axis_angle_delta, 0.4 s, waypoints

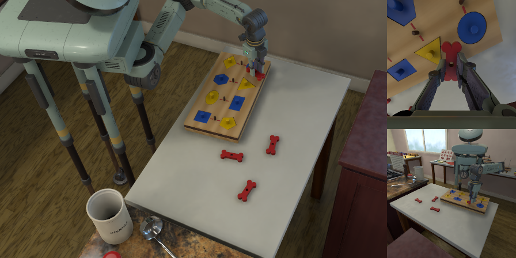R 640 142 102, 0 0 -100, 64 77 0, 20. Base. Camera 850 -1255 1501, -22 59 -78, 97 22 -10

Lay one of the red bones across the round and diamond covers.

position: -3.9 4.5 0.4; rotation: 0.00 0.02 1.00 17.0; gripper: 1.0
base: 0.0 0.0 0.0
